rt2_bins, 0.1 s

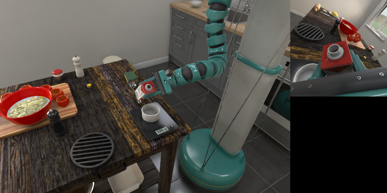R 648 -19 157, 90 -29 -31, -3 -77 64, 54. Camera 978 631 702, -36 -69 -62, -89 46 0

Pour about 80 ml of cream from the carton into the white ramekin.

0 126 127 119 122 128 129 134
